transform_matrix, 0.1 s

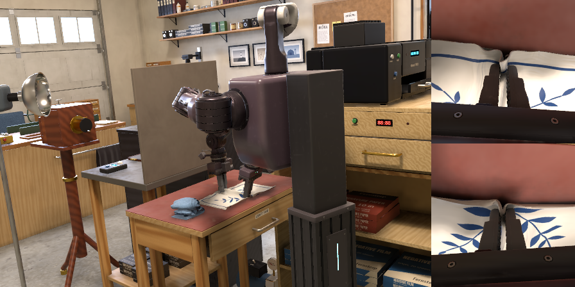R 399 -103 816, 24 11 -96, -40 92 0, 6. L 518 -69 823, -9 -2 -100, 26 -96 0, 8. Base. Camera -1012 896 1372, 83 -52 -19, -54 -84 -8
right matrix: -0.882 -0.403 0.243 0.399 -0.389 0.915 0.107 -0.103 -0.265 0.000 -0.964 0.816; gripper: 0.006
left matrix: 0.961 0.264 -0.086 0.518 0.263 -0.964 -0.021 -0.069 -0.088 -0.003 -0.996 0.823; gripper: 0.008
base: 0.000 0.000 0.000

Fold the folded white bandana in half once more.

right matrix: -0.884 -0.402 0.240 0.398 -0.388 0.915 0.105 -0.104 -0.262 0.000 -0.965 0.812; gripper: 0.007
left matrix: 0.960 0.265 -0.087 0.518 0.264 -0.964 -0.022 -0.069 -0.090 -0.002 -0.996 0.823; gripper: 0.031
